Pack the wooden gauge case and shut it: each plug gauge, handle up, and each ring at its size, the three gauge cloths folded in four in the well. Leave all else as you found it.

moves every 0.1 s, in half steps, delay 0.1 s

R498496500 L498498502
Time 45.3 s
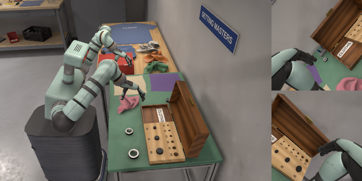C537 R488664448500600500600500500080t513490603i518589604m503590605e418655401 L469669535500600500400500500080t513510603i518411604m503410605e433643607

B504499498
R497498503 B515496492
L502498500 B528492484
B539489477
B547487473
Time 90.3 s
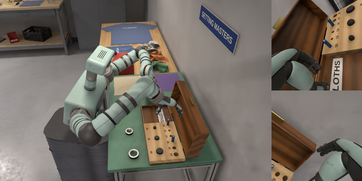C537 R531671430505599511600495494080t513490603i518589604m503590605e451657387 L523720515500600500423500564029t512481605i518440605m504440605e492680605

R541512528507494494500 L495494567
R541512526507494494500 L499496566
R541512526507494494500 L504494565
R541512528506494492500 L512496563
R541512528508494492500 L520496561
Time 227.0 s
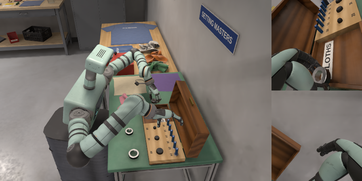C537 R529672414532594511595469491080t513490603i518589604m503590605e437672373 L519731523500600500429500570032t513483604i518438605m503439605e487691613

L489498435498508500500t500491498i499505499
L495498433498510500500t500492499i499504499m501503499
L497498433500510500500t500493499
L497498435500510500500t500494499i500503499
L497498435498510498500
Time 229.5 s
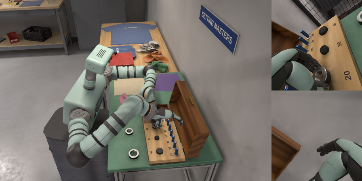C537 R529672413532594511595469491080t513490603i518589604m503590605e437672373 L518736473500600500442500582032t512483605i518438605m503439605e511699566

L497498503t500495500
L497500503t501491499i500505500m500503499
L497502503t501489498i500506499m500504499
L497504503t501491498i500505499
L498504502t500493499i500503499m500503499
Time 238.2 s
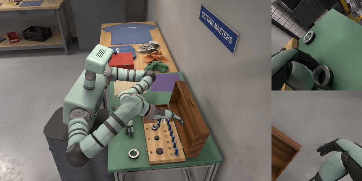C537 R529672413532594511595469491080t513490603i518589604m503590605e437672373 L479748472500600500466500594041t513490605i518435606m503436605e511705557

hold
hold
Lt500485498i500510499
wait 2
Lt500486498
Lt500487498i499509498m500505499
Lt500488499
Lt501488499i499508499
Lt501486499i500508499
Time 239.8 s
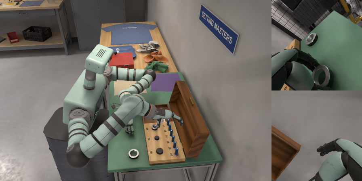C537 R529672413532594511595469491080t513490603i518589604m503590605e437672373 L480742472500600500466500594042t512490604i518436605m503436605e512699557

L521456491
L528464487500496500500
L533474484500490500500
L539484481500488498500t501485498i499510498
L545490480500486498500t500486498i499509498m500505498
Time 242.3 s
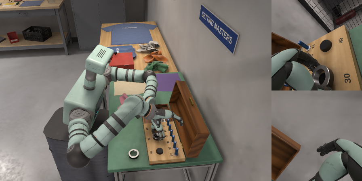C537 R529672413532594511595469491080t513490603i518589604m503590605e437672373 L520737452500600500436500576041t512490605i518436605m504436606e511697545

L497504503
L498504502t502484498m500506498
L498504502
L497502503
L497500503
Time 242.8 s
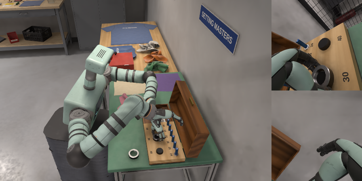C537 R529672413532594511595469491080t513490603i518589604m503590605e437672373 L521739453500600500436500576041t513490605i518436605m503436605e511699545

L498500500
L498494502
hold
hold
hold
hold
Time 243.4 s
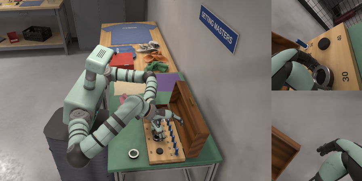C537 R529672413532594511595469491080t513490603i518589604m503590605e437672373 L521739453500600500436500576041t513490605i518436605m503436605e511699545

hold
L496496501t501490499i499506499m500503499
Lt500498500i500501500m500501500
Lt500501500i500499500m500499500
Lt500501500i500498500m500498500
Lt500502500i500498500m500498500
Lt500502500i500497500m500497500
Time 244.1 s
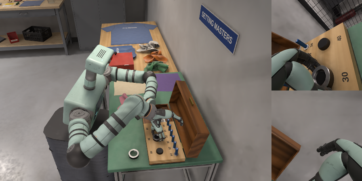C537 R529672413532594511595469491080t513490603i518589604m503590605e437672373 L520739452500600500436500576045t513492605i518434605m503435605e511698545

Lt500507500i500492500m500492500
Lt500505500i500491500m500491500
Lt500503500
hold
hold
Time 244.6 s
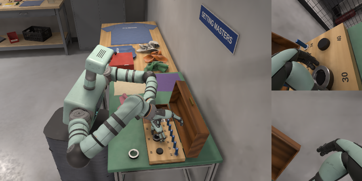C537 R529672413532594511595469491080t513490603i518589604m503590605e437672373 L520739452500600500436500576060t513497605i518424605m503425605e511699545

hold
L498492502
L498478502
L498466502
L498464502
L498470502
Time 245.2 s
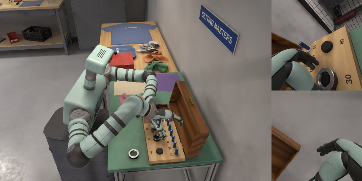C537 R529672413532594511595469491080t513490603i518589604m503590605e437672373 L520734452500600500436500576060t513497605i518424605m503425605e511696545

L498482502
hold
hold
L489496496500504500500t500502500i500498500m500498500
L477496489500506500500t500507500i500493500m500493500
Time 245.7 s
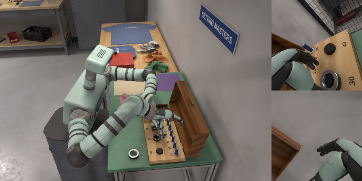C537 R529672413532594511595469491080t513490603i518589604m503590605e437672373 L520731452500600500436500577060t513497605i518424605m503425605e511694545

L467496483500508498500
L460496478500510498500
L453496476498512500500
L449496473498514502500
L448496471500514500500
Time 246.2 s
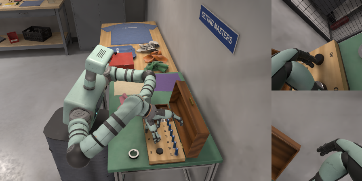C537 R529672413532594511595469491080t513490603i518589604m503590605e437672373 L510731446500600500444500583074t513504605i518418605m503418605e510693540

L448496471500514500500
L448496471500514500500
L451498472498512500500
L451504474498512500500
L453512476500510500500
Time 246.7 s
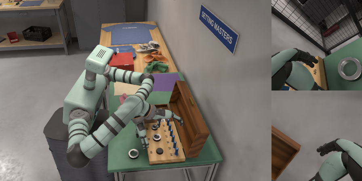C537 R529672413532594511595469491080t513490603i518589604m503590605e437672373 L495732436500600500456500590074t513504605i518418605m503418605e506694529

L461520480
L467522483
L475520487
L482516494
L489508498
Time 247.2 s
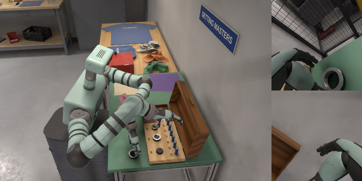C537 R529672413532594511595469491080t513490603i518589604m503590605e437672373 L487738431501600500457500590074t513504605i518418605m503418605e504696522

hold
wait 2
L498502502
L498510502
L498516502
L498520502
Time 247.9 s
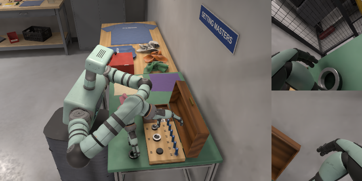C537 R529672413532594511595469491080t513490603i518589604m503590605e437672373 L487740431500600500458500591074t513504605i518418605m503418605e503698522

L499522504
L501522504
L500518502
L498512502
hold
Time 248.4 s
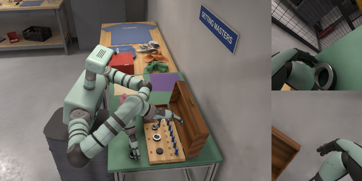C537 R529672413532594511595469491080t513490603i518589604m503590605e437672373 L487747431500600500457500591074t513504605i518418605m503418605e503702523

L498500502
L498498502
hold
Lt500498500i500503500m500503500
Lt500492500i500509500m500508500
Lt500489500i500512500m500512500
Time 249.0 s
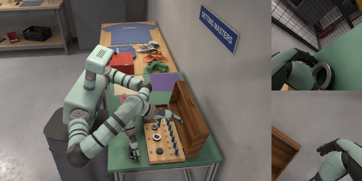C537 R529672413532594511595469491080t513490603i518589604m503590605e437672373 L487747431500600500458500591073t513504605i518418605m503418605e503703523

Lt500490500i500510500m500510500
Lt500496500i499500500m500505500
Lt500501500i500501500m501500500
Lt500495500i500504500m500501500
Lt500489500i500509500m500504500
Lt501485499i500510499m500505499
Lm500505499
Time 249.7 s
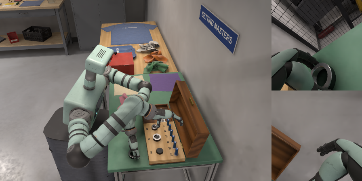C537 R529672413532594511595469491080t513490603i518589604m503590605e437672373 L487747431500600500458500591052t513494605i518429605m503429605e503703523

Lt501485499i499510499m500506499
hold
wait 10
L498486502
L498472502
L502462502
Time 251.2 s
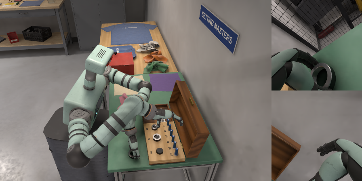C537 R529672413532594511595469491080t513490603i518589604m503590605e437672373 L487746431500600500458500591051t513494605i518429605m503430605e503701523

L511456502
L519454502
L527454500
L537464500500494500500
L543474500500488500500
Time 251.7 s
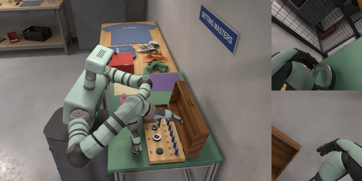C537 R529672413532594511595469491080t513490603i518589604m503590605e437672373 L493735431500600500457500590051t513494605i518429605m503430605e504695524

L548484501498486500500
L551490501498484498500
L553492500500484498500
L553494500500484500500
L553494500500482500500
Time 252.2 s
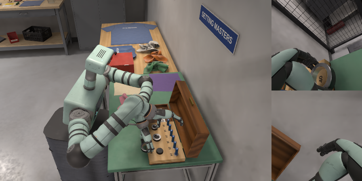C537 R529672413532594511595469491080t513490603i518589604m503590605e437672373 L506733431500600500446500584051t513494605i518429605m503430605e504694524

L553496500500484498500
L548500501500490498500
L539504501500494498500t499485498m501505499
L527508502
L515508503
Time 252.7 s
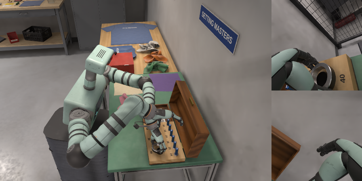C537 R529672413532594511595469491080t513490603i518589604m503590605e437672373 L521734430500600500436500577051t512494605i518429605m503429605e504695523

L507504503
hold
Lt501485499
hold
hold
L497498503
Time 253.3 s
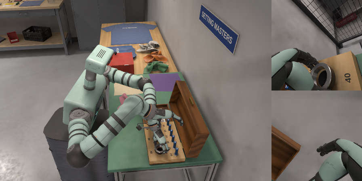C537 R529672413532594511595469491080t513490603i518589604m503590605e437672373 L523735430501600500436500577052t512494604i518429605m503429605e504696523

L496500501
L498502500
L498504502t502485499
L497504503
L497502503
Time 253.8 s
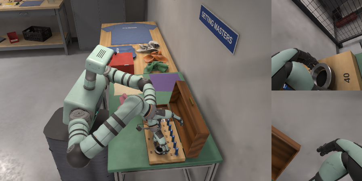C537 R529672413532594511595469491080t513490603i518589604m503590605e437672373 L522737430501600500436500577052t512494604i518429605m503429605e504697523

L498502502
L498502502
L498502502
L497502503
L497500503
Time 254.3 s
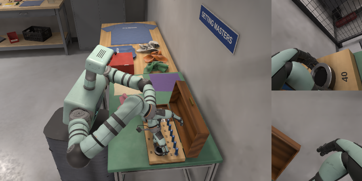C537 R529672413532594511595469491080t513490603i518589604m503590605e437672373 L523739430501600500436500577052t513494604i518429605m503429605e504698523

L498496502
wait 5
Lt501486500i499509500
Lt501494500i500504500m500502500
Lt500501500i500499500m500499500
hold
Lt500501500i500498500m500498500
Lt500502500i500498500m500498500
Lt500504500i500496500m500496500
Lt500507500i500492500m500492500
Lt500505500
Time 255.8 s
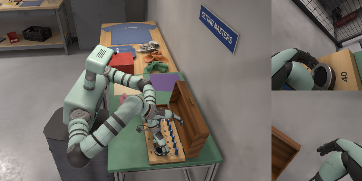C537 R529672413532594511595469491080t513490603i518589604m503590605e437672373 L523739430501600500436500577060t513498604i518425605m503426605e504698522

hold
hold
hold
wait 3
L497486505
L497472505
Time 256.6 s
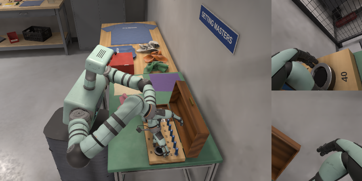C537 R529672413532594511595469491080t513490603i518589604m503590605e437672373 L522738430501600500436500577070t513502604i518419605m503420605e504698523

L497458507
L497450513
L496450528500496500500
L494454545500492502500
L494458555500488502500
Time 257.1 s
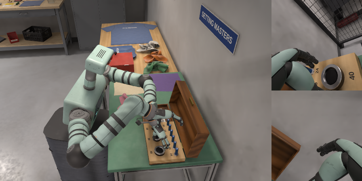C537 R529672413532594511595469491080t513490603i518589604m503590605e437672373 L522726435500600500434500575070t513502604i518419605m503420605e506691528

L494458557500484500500
L493462561500484500500
L495470569500484502500
L496476573500482502500
L495480575502484502500
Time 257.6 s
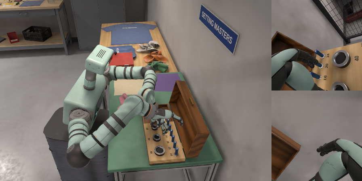C537 R529672413532594511595469491080t513490603i518589604m503590605e437672373 L521718453500600499423501564070t513502604i518419605m503420605e509683543

L497482577502484502500
L499484576500482502500
L499488578500482502500
L500492580502484502500
L499492578502484502500
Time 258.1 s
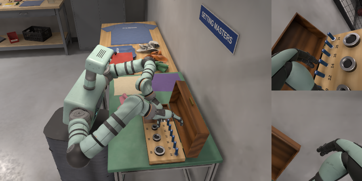C537 R529672413532594511595469491080t513490603i518589604m503590605e437672373 L520715474500600499414501551070t513502604i518419605m503420605e509677561

L499492578502482502500
L500494580502482500500
L502494580502484500500
L502494580500484502500
L499496578500484502500
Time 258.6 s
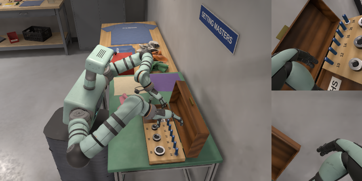C537 R529672413532594511595469491080t513490603i518589604m503590605e437672373 L521714493501600499408501538070t513502604i518419605m503420605e506674575

L500494574502484502500
L501494567502484502500
L500496555500488500500
L500496543500492500500
L500496527502494502500
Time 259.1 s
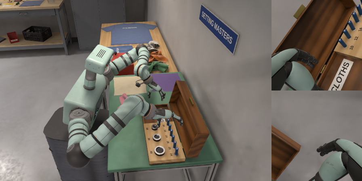C537 R529672414532594511595469491080t513490603i518589604m503590605e437672373 L521713511500600499403501526070t513502604i518419605m503420605e498672592

hold
hold
hold
hold
B498503501
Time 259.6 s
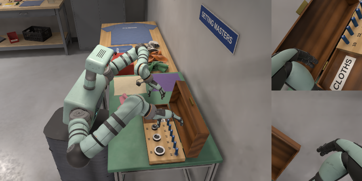C537 R529672413532594511595469491080t513490603i518589604m503590605e437672373 L521713513499600500403499524070t513502604i518419605m503420605e497671594

B493508504
B487515508
B481523511
L494496512498500498500 B475530514
B470536518
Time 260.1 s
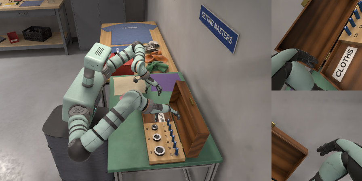C537 R525672429532594512595469494080t513490603i518589604m503590605e435672386 L514713528500600500402500521070t513502604i518419605m503420605e486671609

B465540521
B462544522
L496496499 B459548523
B457550525
B457550526
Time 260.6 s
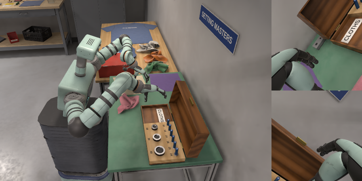C537 R513672468531594515595469503080t513490603i518589604m503590605e427672417 L493713566500600500401500512070t513502604i518419605m503420605e459671644

B457550525
B458549524
B460546523
B463542521
B467538519
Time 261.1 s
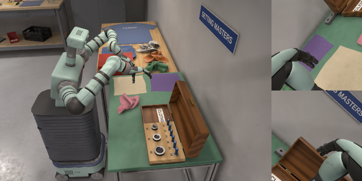C537 R496672508529594517594469512080t513490603i518589604m503590605e415672449 L467713604500600499400500503070t513502604i518419605m503420605e426672677

B472533517
B478527514
B484520510
B489513506
hold
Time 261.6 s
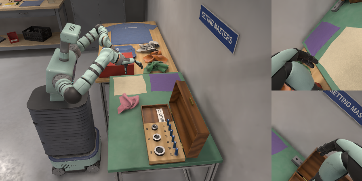C537 R486672528528594519594469516080t513490603i518589604m503590605e409672465 L453713622500600499400500498070t513502604i518419605m503420605e409672693

hold
hold
hold
hold
hold
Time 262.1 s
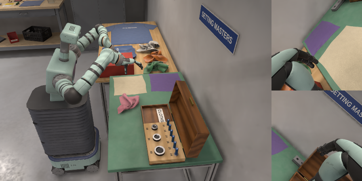C537 R486672527528594519594469516080t513490603i518589604m503590605e408672465 L453713621500600500400500498070t513502604i518419605m503420605e409671693

hold
hold
hold
hold
hold
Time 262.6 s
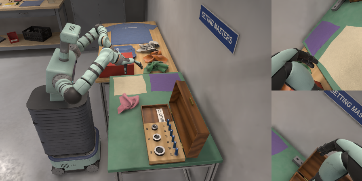C537 R486672527528594519594469516080t513490603i518589604m503590605e408672465 L453713621500600500400500498070t513502604i518419605m503420605e409672693

R495496505502500500500
R495498513507498503500
R494502526515498505500
R493504541524496507500
R488504554533494511500e510500506
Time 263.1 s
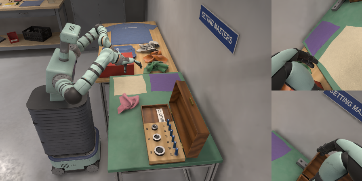C537 R485673532525593528594470514080t513490603i518589604m503590605e409672465 L453713621500600500400500498070t513502604i518419605m503420605e409671693

R482504566545494516500e507500505
R476500575554496522500e512504506
R470498583562496531500e516508507
R465492588571494541500e518512506
R460484587578496552500e518510508
